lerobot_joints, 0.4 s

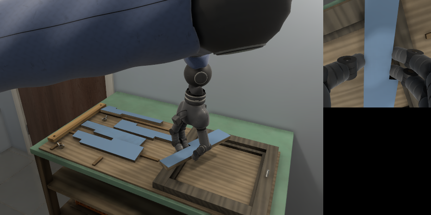R joints 117 54 -129 109 -69 11 57, 702 -405 113, -2 2 -100, 8 100 2, 35, tips 0 -28 176, 15 29 178, -15 29 178. Torso joints 635. Base. Camera 133 -842 648, 63 62 -47, 71 -70 1
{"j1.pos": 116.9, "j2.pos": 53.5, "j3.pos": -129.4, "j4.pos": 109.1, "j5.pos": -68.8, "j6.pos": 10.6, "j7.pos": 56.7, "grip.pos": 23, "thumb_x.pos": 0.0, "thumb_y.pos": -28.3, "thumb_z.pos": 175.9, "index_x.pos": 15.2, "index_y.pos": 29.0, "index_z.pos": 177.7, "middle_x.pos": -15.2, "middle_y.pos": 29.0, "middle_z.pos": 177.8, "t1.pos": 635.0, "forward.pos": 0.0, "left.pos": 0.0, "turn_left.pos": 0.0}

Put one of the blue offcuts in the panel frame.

{"j1.pos": 115.2, "j2.pos": 54.8, "j3.pos": -129.5, "j4.pos": 96.4, "j5.pos": -70.1, "j6.pos": 12.3, "j7.pos": 23.5, "grip.pos": 13, "thumb_x.pos": 0.0, "thumb_y.pos": -1.8, "thumb_z.pos": 165.1, "index_x.pos": 15.2, "index_y.pos": 7.2, "index_z.pos": 170.8, "middle_x.pos": -15.2, "middle_y.pos": 7.2, "middle_z.pos": 170.8, "t1.pos": 635.7, "forward.pos": 0.1, "left.pos": -0.1, "turn_left.pos": 0.0}
